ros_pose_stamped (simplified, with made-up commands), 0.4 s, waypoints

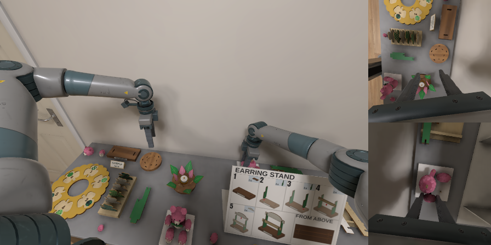R 743 -79 63, 0 0 -100, -97 -24 0, 38. L 537 379 266, 0 0 -100, 89 46 0, 63. Base. Camera 138 36 746, 74 32 -60, 39 -92 0
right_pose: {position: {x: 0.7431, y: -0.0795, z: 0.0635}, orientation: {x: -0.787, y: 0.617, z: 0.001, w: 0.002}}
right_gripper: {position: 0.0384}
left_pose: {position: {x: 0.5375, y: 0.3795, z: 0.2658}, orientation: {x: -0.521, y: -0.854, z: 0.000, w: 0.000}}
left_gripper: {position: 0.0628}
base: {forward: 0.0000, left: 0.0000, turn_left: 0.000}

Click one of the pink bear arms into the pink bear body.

right_pose: {position: {x: 0.7428, y: -0.0792, z: 0.0662}, orientation: {x: -0.787, y: 0.617, z: 0.001, w: 0.001}}
right_gripper: {position: 0.0494}
left_pose: {position: {x: 0.5367, y: 0.3796, z: 0.2658}, orientation: {x: -0.521, y: -0.853, z: -0.001, w: 0.000}}
base: {forward: -0.0001, left: 0.0000, turn_left: 0.000}
